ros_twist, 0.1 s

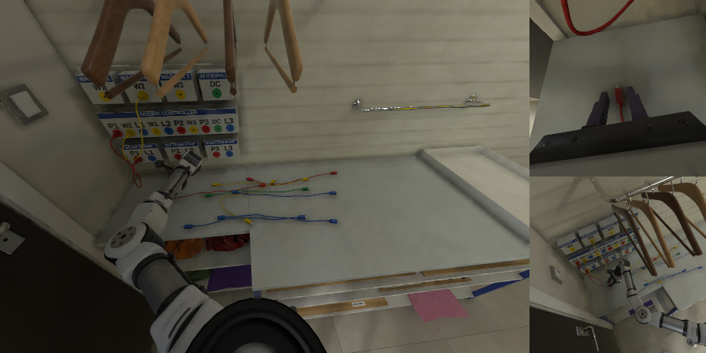R 818 374 33, -8 70 -71, 99 12 0, 32. Base. Camera 253 -9 608, 74 -8 -67, -11 -99 0

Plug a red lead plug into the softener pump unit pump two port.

twist: {linear: {x: 0.003, y: -0.001, z: -0.033}, angular: {x: 0.00, y: 0.00, z: 0.00}}
gripper: {position: 0.032}
cmd_vel: {linear: {x: 0.000, y: 0.000}, angular: {z: 0.00}}
